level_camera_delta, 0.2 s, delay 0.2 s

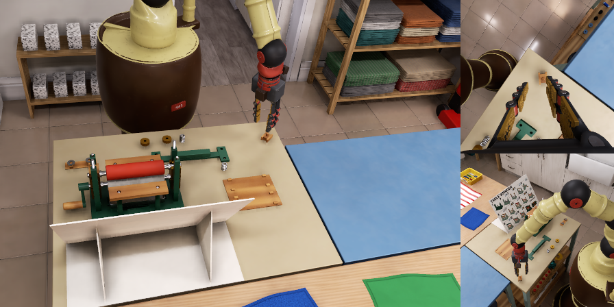R 213 938 1191, 8 99 14, 81 2 -59, 42. Base. Camera 1017, 7 68 73, 99 -11 0

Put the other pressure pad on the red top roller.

R516520495500493497500 B500500500
